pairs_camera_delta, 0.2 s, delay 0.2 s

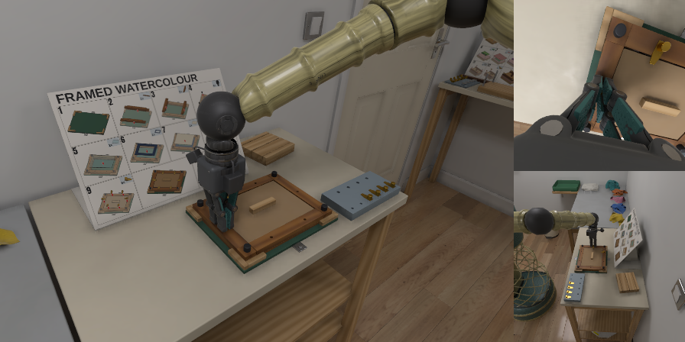R -75 100 721, -5 85 52, 78 -29 56, 4. Camera 1316, 5 -85 -52

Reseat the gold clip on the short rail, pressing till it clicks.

position x=+0 y=+5 z=+3 rotation rx=+0.0 ry=+0.6 rz=+0.4 grip=-4
